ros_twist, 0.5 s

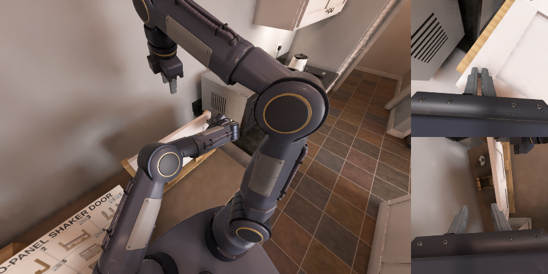R 489 -144 1362, 36 -4 -93, -93 -14 -35, 42. L 524 -329 1081, 86 -6 -50, -23 84 -50, 7. Base. Head -29 49. Camera 40 -40 1597, 58 -32 -75, -48 -88 0

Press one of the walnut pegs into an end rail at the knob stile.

right_twist: {linear: {x: -0.002, y: 0.000, z: 0.000}, angular: {x: 0.00, y: 0.00, z: 0.00}}
right_gripper: {position: 0.042}
left_twist: {linear: {x: 0.013, y: 0.004, z: 0.001}, angular: {x: 0.00, y: 0.00, z: 0.00}}
left_gripper: {position: 0.000}
cmd_vel: {linear: {x: 0.000, y: 0.000}, angular: {z: 0.000}}
head: {pan: 0.00, tilt: 0.00}
